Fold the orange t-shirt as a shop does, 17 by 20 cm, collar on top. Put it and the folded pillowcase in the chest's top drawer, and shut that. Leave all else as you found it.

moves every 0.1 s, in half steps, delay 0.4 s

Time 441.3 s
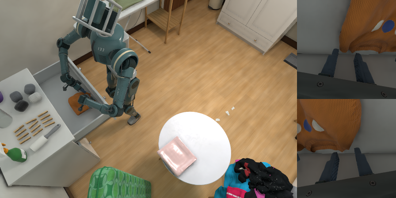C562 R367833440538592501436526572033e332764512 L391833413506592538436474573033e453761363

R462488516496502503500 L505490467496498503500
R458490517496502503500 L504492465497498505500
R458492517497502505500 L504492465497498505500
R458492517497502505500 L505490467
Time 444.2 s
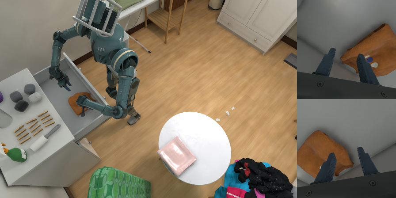C562 R340820439519598490490512599045e326755519 L388820394493598520403488522045e461753356

R497506496505534505503 L500506498495468495503
R498508502505534503500 L500508498495468495500
R498510502505532503500 L500508500495468495500
R498510500507532505500 L500508500495468495500
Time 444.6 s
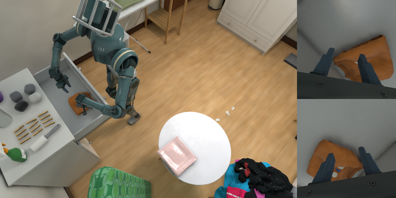C562 R338820436513599491513507599050e327756516 L386820394493599514400493498050e459754357

R500510500507532505504 L502508498495468495504
R500508502507532505500e501502492 L502510498495468495500
R498508502505532505500 L502510500495468495500
R498508500505532505500 L502508500495468495500
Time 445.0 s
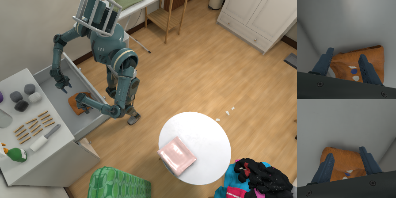C562 R338822436508599493537504593053e328758515 L386822393494599509403496475053e457755358

R500510502507530503503 L502508500495468495503
R500514502505528503500 L500514500495472495500
R498524502505524503500 L500524500495476497500
R498542502502514502500 L502542500
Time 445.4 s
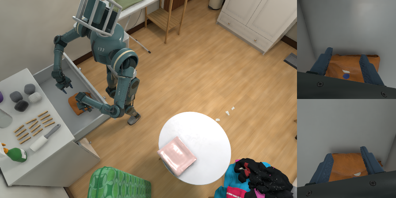C562 R337823436503600496558502582057e328759513 L387824393497600504412499453057e456757360

R500556500 L502556500
R500552500 L500552500500500500500
R500538500 L498538500
R500520500 L500520500
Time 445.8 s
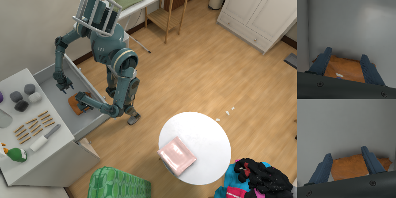C562 R337827436500600500573500568060e330761511 L387827393500600500424500435060e454760362

hold
hold
hold
R502502498 L498502502
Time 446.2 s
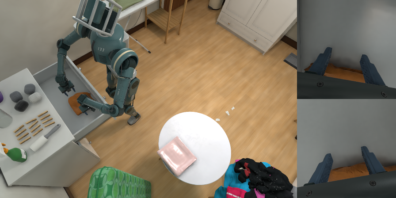C562 R337837436500600500575500567060e332765510 L387837393500600500425500434060e454764365

R503504495 L497504505e492496499
R507508493 L493508507
R507510491 L491508508
R509508490 L491508510
R510504488 L491506510
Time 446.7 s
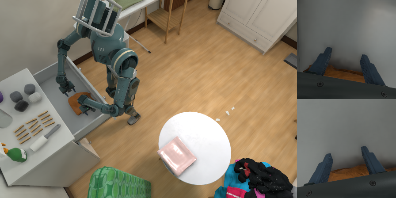C562 R337838436500600500574500567060e332765510 L387838393500600500425500434060e454764365

R510502488 L490504512
R510502488 L488500514
R510500488 L490500512
R510500488 L490500512
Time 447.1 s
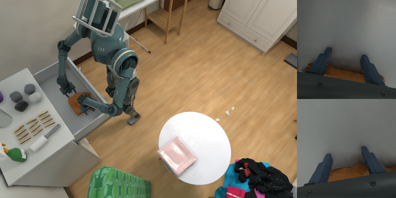C562 R339840434500600500575500567060e333766508 L385840395500600500425500434060e451765366

R510500488 L490500512
R512500488 L488500512
R512500488 L488500512
R510500488 L488498514
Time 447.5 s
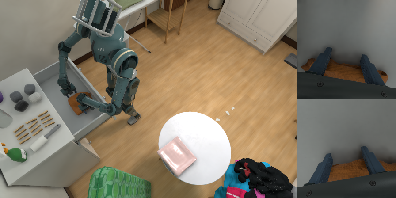C562 R341840432500600500574500567060e334767505 L383840397500600500425500434060e449766368

R509500490 L491500510
R507500493 L493500507
hold
hold
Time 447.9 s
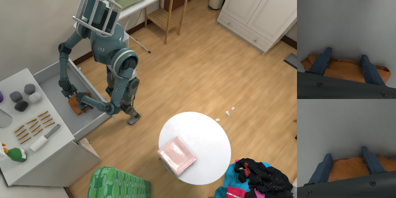C562 R343840429500600500574500567060e335768503 L381840400500600500425500434060e446766369

hold
hold
R495500505 L505500495
R490498512 L510498488
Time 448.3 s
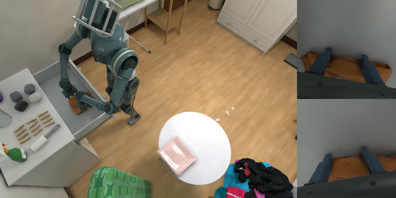C562 R345840428500600500574500567060e336769501 L379840401500600500425500434060e445767370

R485498519 L517498481
R480496524 L520498476
R478494524 L522494476
R480488524 L520488476
R479484522 L518484477
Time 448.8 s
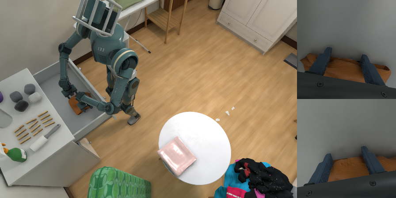C562 R343840429500600500574500567060e335768503 L381840400500600500425500434060e446767370

R481480521 L519482479
R484476517 L516478483
R488474512 L512474486
R493470507e487480508 L509470490
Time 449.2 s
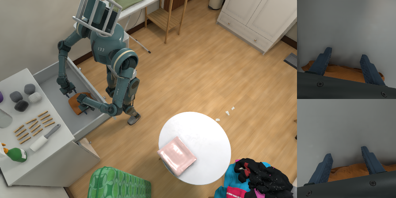C562 R339838435500600500574500567060e333766508 L385838395500600500425500434060e451765366

R495468507 L505466495
R495466505 L503466495
R497468505 L503468495
R498472502 L503474495
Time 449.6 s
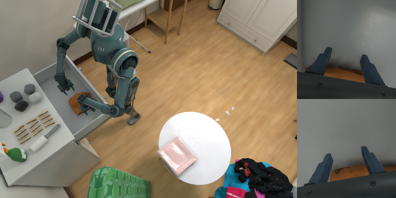C562 R336834438500600500574500567060e331764512 L388834392500600500425500434060e455762363

R498480502 L502480498
R498490500 L502490498
hold
R500500500 L500500500
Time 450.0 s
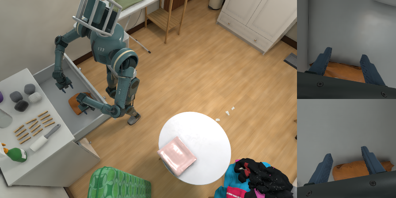C562 R335826439500600500574500567060e329760514 L389826391500600500425500434060e457759361

hold
R500498500 L498498500
R500486500 L498486500
R498470498498500502500 L498470498498500502500
R495452497 L497452496e498476486
R497438494496500503497 L497438494496500503497
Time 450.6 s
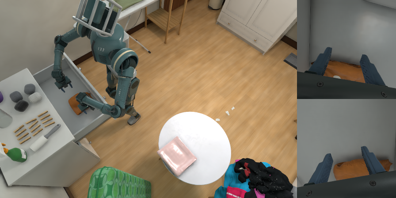C562 R335824439500600500574500567060e329759514 L389824390500600500425500434060e457758360

R502432488497500505500 L490432491495500505500
R507436483495500507497 L486436488495500505500
R514440471493500507500 L479442483493498507500
R518444463491500510500 L472444480493498509500
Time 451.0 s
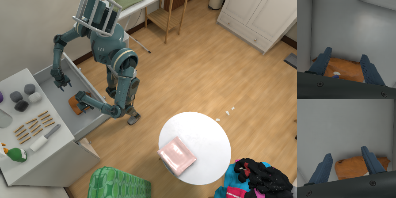C562 R334818439499600499574501567060e327757514 L389818390499600499425499434060e457756359

R522446460491500510500 L470444479493500509500
R522448462493500509500 L472446480491500510500
R517456469495500507497 L477458483493500507497
R513468478495500505497 L484470486495500505500
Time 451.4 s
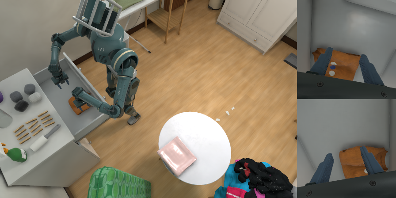C562 R336804435494600495574507567057e325754512 L386805387495600495425493434057e456750356

R506484487 L490484491
hold
hold
hold
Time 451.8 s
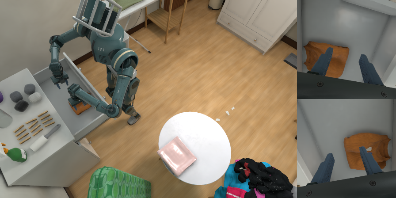C562 R340794427488599490573516566054e325752504 L380794383488599490426484435054e453746355

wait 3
B497502500
B492506500
B487509500
B483512499
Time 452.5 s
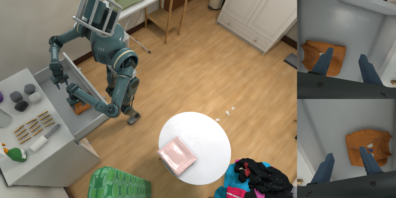C562 R341792426487598489573517566054e325751503 L379792382487599489426483435054e452745355

B479515499
B475518499
B471520500
B467523499
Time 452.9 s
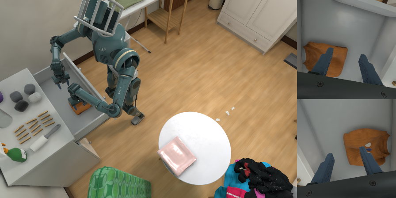C562 R344792426487599489573517566054e328751503 L382792383487599489426483435054e456745355

B464525499
B460528499
B457530499
B455532499
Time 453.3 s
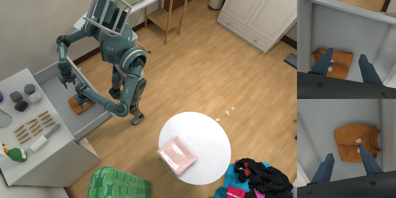C562 R354792427487599489573517566054e341751505 L393792384487599489426483435054e468745357

B452534499
B450535499
B448537498
B446538498
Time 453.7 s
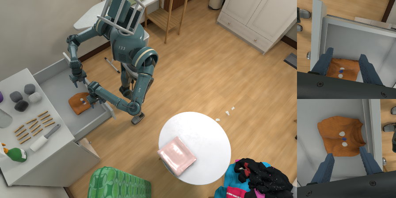C562 R376792430487599489574517566054e361751508 L414792387487599489426483435054e488745359

B444539498
B443540499
B443540499
B443541499
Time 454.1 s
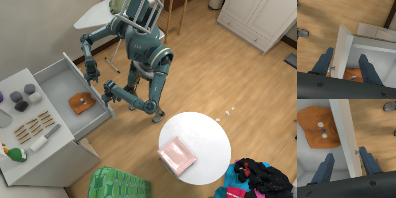C562 R402792434487598489574517565054e387751511 L440792390487599489426483435054e513745362

L500500500 B442541498
B442541498
B443540498
B444539499
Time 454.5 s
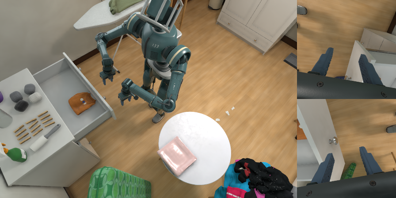C562 R431792437487598489574517565054e416751514 L469792393487599489425483436054e542745365

B445538499
B446538499
B448537498
L500500500 B451535498
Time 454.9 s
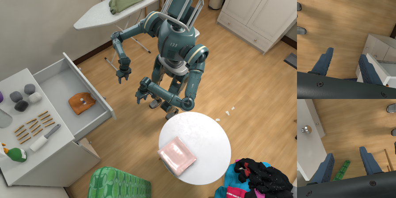C562 R457792440487598489574517565054e446751518 L495792396487599489425483436054e571745368

B453533499
B456531499
B458529499
B462527499
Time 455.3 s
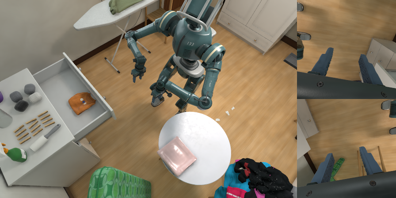C562 R489792444487598489575517564054e474751521 L526791400487599489425483436054e599745370

B465524499
B469522499
B472519499
B476517500
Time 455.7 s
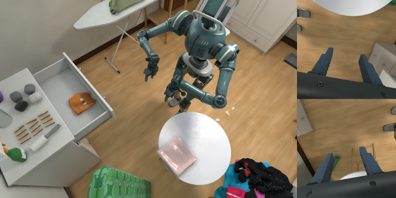C562 R512792446487598489575517564054e498751524 L549791402487599489425483437054e621745373

B481514500
B485511500
B489507499
B493504500
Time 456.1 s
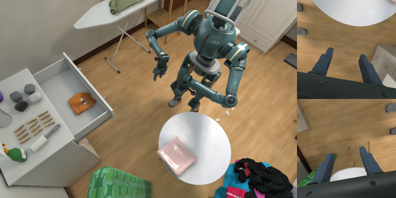C562 R528792448487598489575517564054e514751526 L565791404487599489424483437054e638745374

hold
B500503500
B500505500
B500509500
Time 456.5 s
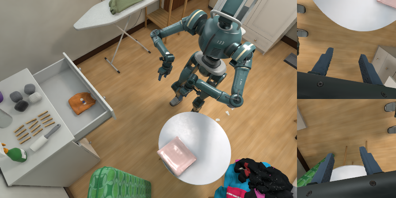C562 R536792449487598489575517564054e523751526 L573792404487599489424483437054e646745375

B499513500
B499516500
B499519500
B500522500
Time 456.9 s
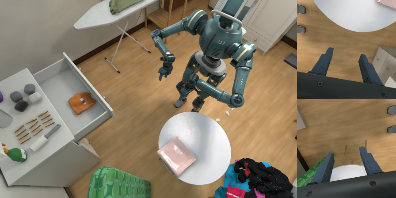C562 R538792448487599489575517564054e524751526 L575792404487599489424483437054e647745374

B500525500
B499528500
B499530500
B499533500
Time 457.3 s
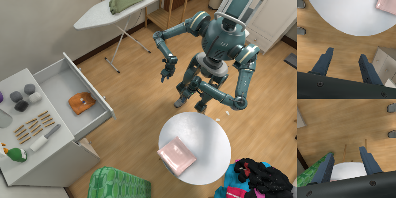C562 R541792444487598489575517564054e528751521 L578792400487599489424483437054e652745370

B499534501
B499536501
B499537500
B499539500
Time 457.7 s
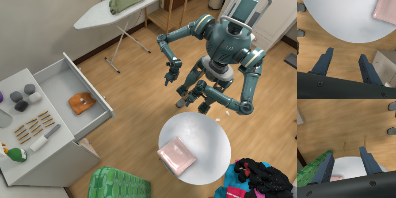C562 R550792435487598489575517564054e536751512 L587792391487599489424483437054e659745361

B498540500
B498540500
B499540500
B499540501
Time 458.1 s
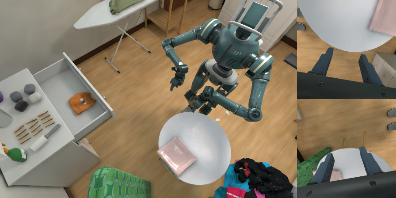C562 R560792424487598489575517564054e546751501 L597791379487599489424483437054e669745350

B499539501
B499538500
B499537500
B499536500
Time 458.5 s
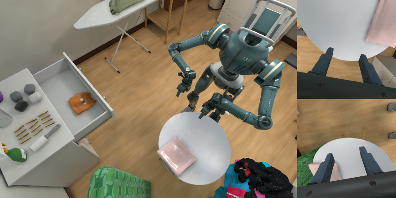C562 R571792411487598489575517564054e558751488 L609791367487599489424483437054e681745337

B499534501
B499532500
B499530500
B499528500
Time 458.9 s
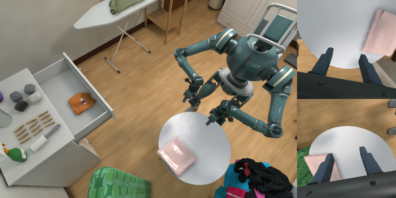C562 R582792399487598489575517564054e568751476 L620792354487599489425483437054e692745325

B499525501
B499522500
B499519500
B500515500
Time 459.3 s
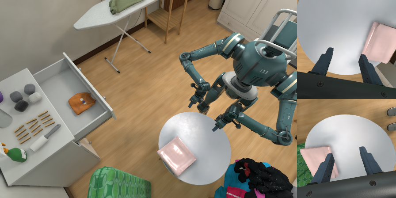C562 R592792388487598489575517564054e578751466 L629792344487599489425483437054e701745314

B500512500
B500509500
B500505500
hold
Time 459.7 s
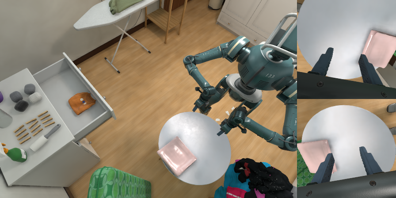C562 R598792381487598489575517564054e584751458 L636792337487599489425483437054e708745307

hold
hold
hold
hold
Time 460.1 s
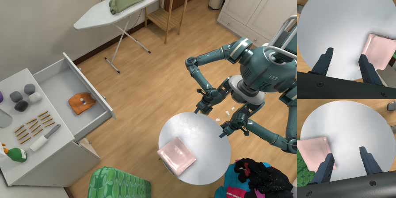C562 R601792378487598489575517564054e587751455 L638792334487599489425483437054e711745304

R500504500 L500504500
R500514500e500514500 L500514500e500514500
R500526500e500526500 L500526500e500526500
R500536500e500536500 L500536500e500536500
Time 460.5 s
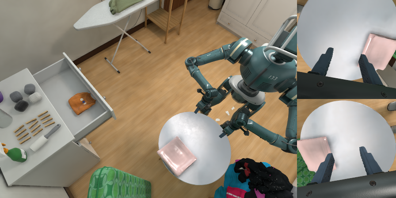C562 R601792378487598489575517564054e587751455 L638792334487599489425483437054e711745304

R500544500e500542502 L500544500e500542500
R500552500e502548502 L500552500e500548502
R500548500e500544502 L500548500e500544500
R500544500e500542500 L500544500e500542500
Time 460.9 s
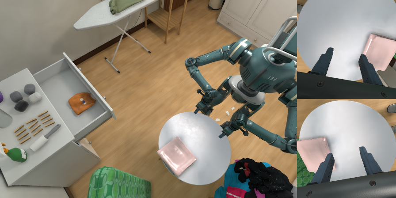C562 R601794378487598489575517564054e587754455 L638794334487599489425483437054e711748304

R500542500e500542500 L500544500e500544500
R500540500e500542500 L500540500e500542500
R500540500e500542500 L500540500e500542500
R500542500e500542500 L500540500e500542500
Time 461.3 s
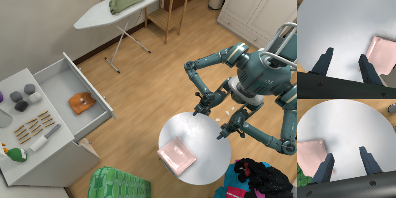C562 R601804378487599489575517564054e587763456 L638804334487599489425483436054e711757305

R500544500e500542500 L500544500e500542500
R500540500e500540498 L500540500e500540500
R500538500e500540498 L500538500e500540500
R500540500e500542500 L500540500e500542500
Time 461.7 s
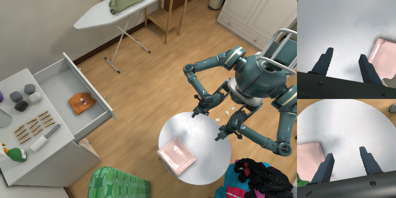C562 R601814378487598489575517564054e587772456 L638814334487599489425483437054e711766304

R500544500e500544500 L500544500e500542500
R500544500e500544500 L500544500e500544500
R500542500e500542500 L500542500e500544500
R500538500e500540498 L500540500e500542500
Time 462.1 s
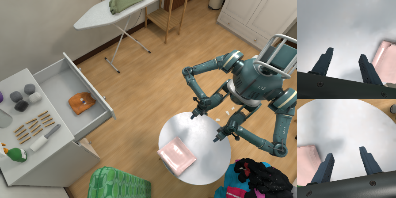C562 R601823378487598489575517564054e587781456 L638822334487599489425483437054e711775304

R500532500e498538498 L500532500e498536498
R500522500e498528498 L500520500e498528498
Re500514498 L500508500
hold
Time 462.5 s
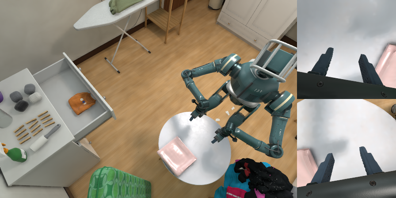C562 R601831378487599489575517564054e587791456 L638831334487599489425483436054e711784305

hold
hold
hold
R494502487 L489502494
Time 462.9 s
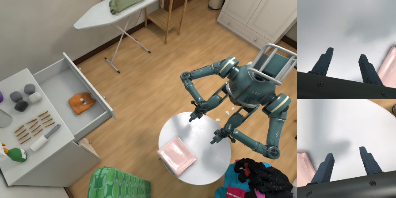C562 R601836378487598489575517564054e587796455 L638836334487599489425483437054e711790304

R485504472 L473504486
R474506454 L456506477
R468506442 L447508470
R465506437 L442508467
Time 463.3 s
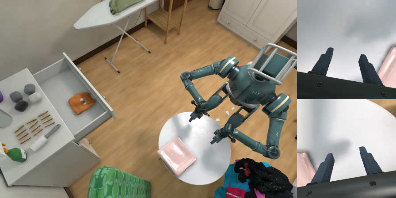C562 R601836378487598489575517564054e587796455 L638836334487599489425483437054e711790304

R466508439 L440506465
R466506439 L440506467
R465506437498502500500 L440508467
R465506437 L442508467
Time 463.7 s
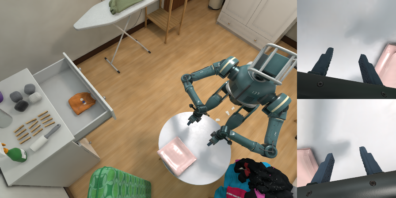C562 R597837371487599489575517564054e588796448 L631837330487599489425483436054e705790306

R465506437 L442506467
R465506437 L440506467498502500500
R466510439 L442510467
R465524449500500500500 L448522468500500500500
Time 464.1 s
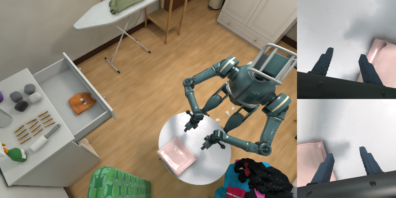C562 R590839358487599489575517564054e590794437 L619839323487599489425483436054e696789310

R465536459502500500500 L457534471502500498500
R471536472 L470538477
R479528481500500500500 L479530483
R489516492 L490518491
